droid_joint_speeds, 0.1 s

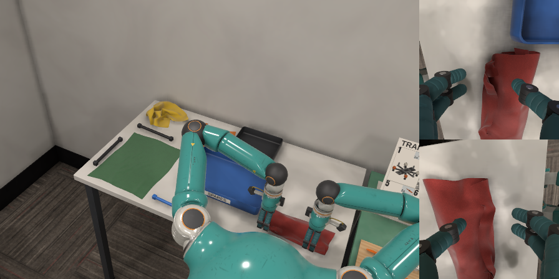R joints 126 64 -72 136 104 -88 -74, 354 -100 65, 4 0 -100, -99 9 -4, 60, tips 0 -39 146, 12 38 147, -12 38 147. L joints 132 58 -78 132 -79 84 99, 368 62 65, 10 -1 -100, 99 -7 10, 60, tips 0 39 146, 12 -38 146, -12 -38 147. Torso joints 323. Base. Camera -567 -84 1163, 71 29 -64, 42 -91 5

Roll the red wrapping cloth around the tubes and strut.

[0.01, 0.00, 0.02, -0.14, 0.03, -0.05, -0.12, 0.52, 0.000, 0.000, 0.000, 0.000, 0.000, 0.000, 0.000, 0.000, 0.000, 0.00, 0.02, 0.04, -0.15, 0.10, 0.05, -0.16, 0.52, 0.000, 0.000, 0.000, 0.000, 0.000, 0.000, 0.000, 0.000, 0.000, 0.000, 0.000, 0.000, 0.00]
